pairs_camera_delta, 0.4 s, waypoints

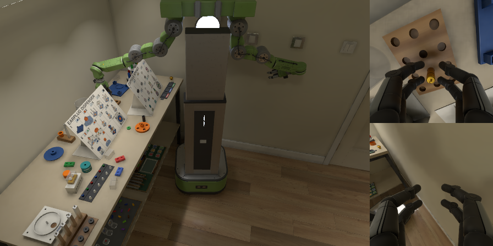R 683 -387 1990, -49 -2 87, 80 -39 45, 40, tips 18 -28 147, 18 28 146, -18 28 146, -18 -28 147. L -608 -188 1929, 2 77 64, 65 -50 58, 28, tips 18 22 147, 18 -22 146, -18 -22 147, -18 21 147. Base. Camera 1150, -1 -77 -64

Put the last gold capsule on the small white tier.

R: position x=+0 y=+0 z=+0 rotation rx=+0.0 ry=+0.5 rz=-0.5 grip=+1 thumb thumb_x=+0 thumb_y=+1 thumb_z=+0 index index_x=+0 index_y=+0 index_z=+0 middle middle_x=+0 middle_y=+0 middle_z=+0 ring ring_x=+0 ring_y=+0 ring_z=-1 | L: position x=+0 y=+2 z=+2 rotation rx=+0.2 ry=+0.0 rz=+0.3 grip=-1 thumb thumb_x=+0 thumb_y=-2 thumb_z=+0 index index_x=+0 index_y=+2 index_z=+0 middle middle_x=+0 middle_y=+2 middle_z=+0 ring ring_x=+0 ring_y=-2 ring_z=+0 | base forward=+1 left=+0 turn_left=+0.0
